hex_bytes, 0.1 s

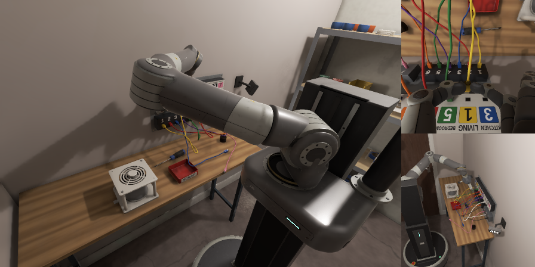R -94 435 912, -23 92 30, -83 -3 -56, 7, tips 0 -16 158, 30 119 162, 0 14 162, -30 126 155. Base. Camera 1562, 4 55 84, 100 -7 0

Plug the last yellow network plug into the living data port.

7DE8027F97BF8287D4FFF800800800800800800800800800800800800800800800
